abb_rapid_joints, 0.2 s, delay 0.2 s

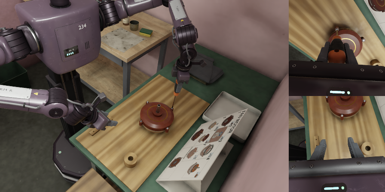R joints 112 55 -125 121 -31 20 71, 419 -55 211, 0 67 -74, 100 0 0, 52. L joints 123 51 -125 99 -78 18 1, 495 302 233, 0 0 -100, 74 -68 0, 32. Torso joints 812. Base. Camera 865 -371 924, -45 53 -72, 70 71 8
T_ROB_R: MoveAbsJ [112.2,55.2,-124.7,121.0,-30.5,20.0,70.7], vmax, fine, tool0;
T_ROB_R: g_MoveTo 51.9;
T_ROB_L: MoveAbsJ [123.0,51.1,-125.4,98.8,-78.4,18.4,0.8], vmax, fine, tool0;
T_ROB_L: g_MoveTo 32.1;
Set_torso [812.5];
Set_base [0.0,0.0,0.0];

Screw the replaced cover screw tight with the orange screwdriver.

T_ROB_R: MoveAbsJ [112.0,55.0,-124.8,120.8,-30.4,20.0,70.6], vmax, fine, tool0;
T_ROB_L: MoveAbsJ [121.5,51.2,-125.3,98.7,-77.4,17.5,15.2], vmax, fine, tool0;
T_ROB_L: g_MoveTo 0.0;
Set_torso [813.5];
Set_base [0.0,-0.1,0.0];
